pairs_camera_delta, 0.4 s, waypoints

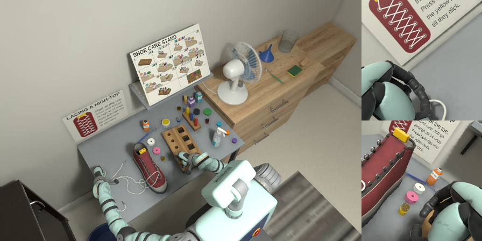R -9 230 1479, -30 59 75, -57 -74 35, 6, tips 15 26 91, 15 53 92, 5 36 62. L -454 293 1576, -8 17 98, 52 85 -10, 0, tips 15 -33 91, 17 -42 92, 5 -38 53. Base. Camera 1505, 3 -55 -83

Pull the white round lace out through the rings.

R: position x=+0 y=+0 z=+0 grip=-1 thumb thumb_x=+0 thumb_y=+0 thumb_z=+0 index index_x=+0 index_y=-1 index_z=+0 middle middle_x=+0 middle_y=+0 middle_z=+0 | L: position x=+6 y=-1 z=+7 rotation rx=+0.0 ry=-0.1 rz=+0.0 thumb thumb_x=-1 thumb_y=+4 thumb_z=-1 index index_x=-2 index_y=-8 index_z=-1 middle middle_x=+0 middle_y=+1 middle_z=+6
